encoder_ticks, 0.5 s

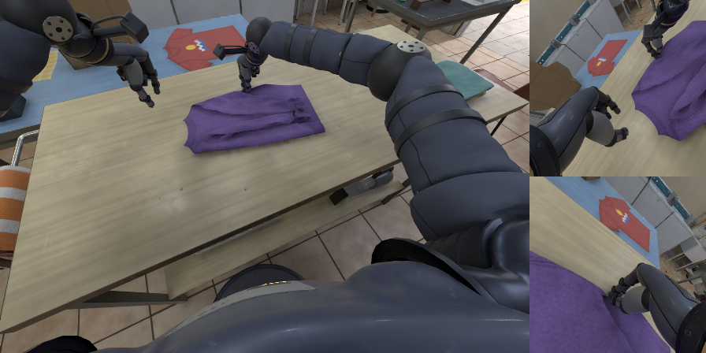R joints 90 22 -95 63 68 -56 42, 734 -120 878, 0 0 -100, 99 11 0, 0, tips 15 39 125, 24 48 125, 7 51 126, -9 40 59, -21 40 53. L joints 82 39 -62 104 63 -87 42, 579 131 1002, 0 -1 -100, -96 27 0, 18, tips 15 -24 125, 15 -70 126, 7 -44 75, -10 -40 66, -22 -39 60. Torso joints 598. Base. Head -15 58. Camera 117 -18 1294, 51 -14 -85, -26 -97 0
3070,2301,971,2762,2822,1408,2531,0,15,39,125,24,48,125,7,51,126,-9,40,59,-21,40,53,2986,2493,1341,3229,2770,1061,2531,18,15,-24,125,15,-70,126,7,-44,75,-10,-40,66,-22,-39,60,598,0,0,2048,1878,2709

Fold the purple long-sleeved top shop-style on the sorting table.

3126,2361,939,2918,2753,1376,2688,0,21,80,103,18,30,115,3,31,113,-10,41,57,-21,42,51,2988,2492,1341,3229,2771,1059,2532,18,15,-24,125,15,-70,126,7,-44,75,-10,-40,66,-21,-39,59,597,0,0,2048,1878,2708
